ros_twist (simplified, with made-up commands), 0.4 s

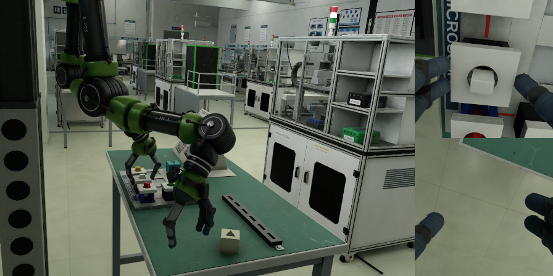R 267 -549 127, 0 0 -100, 91 42 0, 76, tips 0 -47 145, 12 46 147, -12 46 147. L 277 -1 61, -3 1 -100, 100 1 -3, 59, tips 0 37 145, 12 -39 147, -12 -39 147. Base. Camera 16 -1213 530, 38 89 -24, 93 -37 7

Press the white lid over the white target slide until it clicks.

right_twist: {linear: {x: 0.000, y: 0.000, z: 0.000}, angular: {x: 0.00, y: 0.00, z: 0.00}}
right_gripper: {position: 0.076}
right_thumb: {thumb_x: 0.000, thumb_y: 0.000, thumb_z: 0.000}
right_index: {index_x: 0.000, index_y: 0.000, index_z: 0.000}
right_middle: {middle_x: 0.000, middle_y: 0.000, middle_z: 0.000}
left_twist: {linear: {x: -0.003, y: 0.001, z: 0.033}, angular: {x: -0.04, y: -0.02, z: -0.02}}
left_gripper: {position: 0.065}
left_thumb: {thumb_x: 0.000, thumb_y: 0.006, thumb_z: 0.000}
left_index: {index_x: 0.000, index_y: -0.004, index_z: 0.000}
left_middle: {middle_x: 0.000, middle_y: -0.004, middle_z: 0.000}
cmd_vel: {linear: {x: 0.000, y: 0.000}, angular: {z: 0.000}}
